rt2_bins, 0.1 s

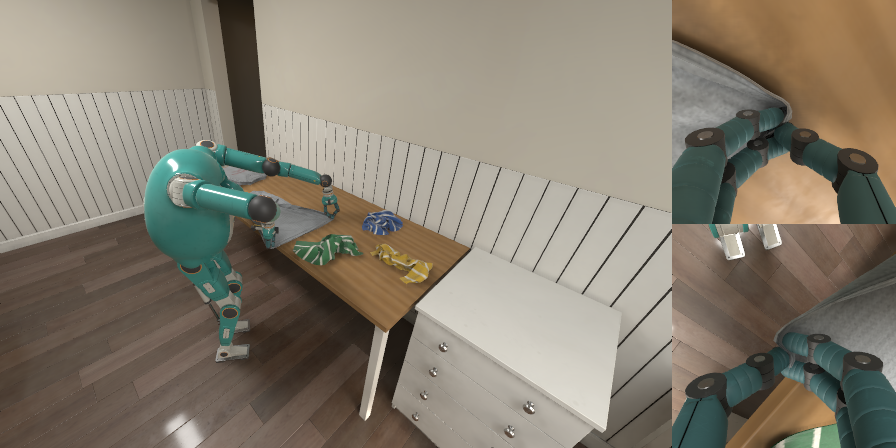R 299 -109 827, 0 25 -97, 23 94 25, 0, tips 0 -3 141, 12 7 145, -12 4 144. L 674 129 828, 22 0 -98, 95 -22 21, 0, tips 0 1 142, 12 -8 146, -12 -1 144. Base. Camera 314 -1281 1666, 22 82 -52, 97 -23 5

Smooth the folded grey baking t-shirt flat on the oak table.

0 128 128 131 128 130 121 255 128 128 128 128 128 128 128 128 128 128 128 128 128 128 128 255 128 128 128 128 128 128 128 128 128 128 128 128
